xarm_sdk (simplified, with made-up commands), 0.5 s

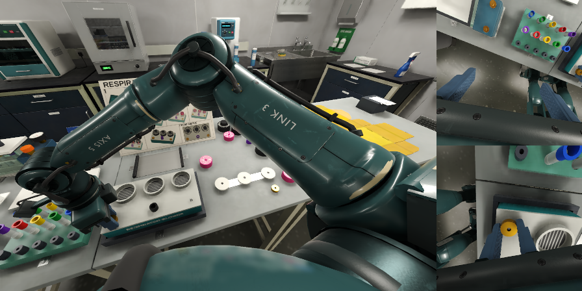R 372 148 75, 1 0 -100, 98 19 1, 25. L 373 424 265, 0 0 -100, 0 -100 0, 110. Base. Head -26 41. Camera 105 -37 476, 68 -33 -66, -43 -90 0
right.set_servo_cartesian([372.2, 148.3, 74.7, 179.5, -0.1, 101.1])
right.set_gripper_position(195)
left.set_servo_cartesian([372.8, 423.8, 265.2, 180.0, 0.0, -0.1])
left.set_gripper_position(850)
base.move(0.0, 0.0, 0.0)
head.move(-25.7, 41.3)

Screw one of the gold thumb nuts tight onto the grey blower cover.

right.set_gripper_position(315)
left.set_servo_cartesian([372.8, 423.9, 265.2, 180.0, -0.1, -0.1])
base.move(0.0, 0.1, 0.0)
